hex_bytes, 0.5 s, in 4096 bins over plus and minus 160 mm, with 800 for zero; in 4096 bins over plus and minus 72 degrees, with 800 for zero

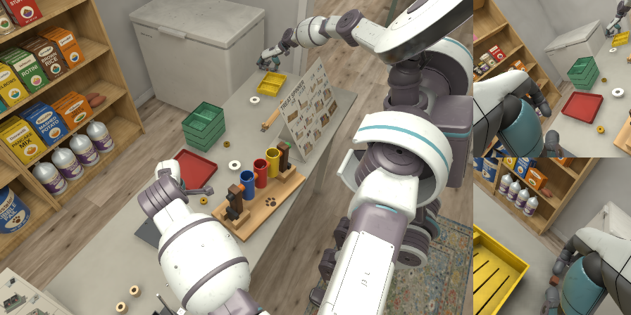R 124 1107 1627, -5 100 2, -94 -6 32, 13, tips 24 35 133, 26 82 135, 9 54 93. L -216 753 529, -5 98 20, 33 21 -92, 14, tips 24 -34 133, 26 -83 135, 9 -54 93. Base. Camera 1907, -4 76 65, 100 6 0

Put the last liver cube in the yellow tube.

80080B7FD800800800F307F48437FD7FE7C47FD800800800800800800800800800E04800800800800800800800800800800800800
